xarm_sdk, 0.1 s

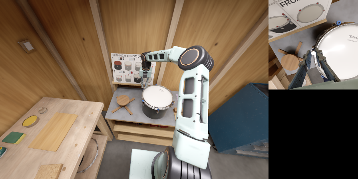R 615 117 240, 0 0 -100, -8 -100 0, 18. Base. Camera 1 143 809, 70 8 -71, 11 -99 0
arm.set_servo_cartesian([615.1, 116.9, 240.2, 179.8, 0.0, -4.4])
arm.set_gripper_position(110)
base.move(0.0, 0.0, 0.0)

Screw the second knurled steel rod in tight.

arm.set_servo_cartesian([614.8, 117.3, 239.8, 179.8, 0.0, -3.7])
arm.set_gripper_position(44)
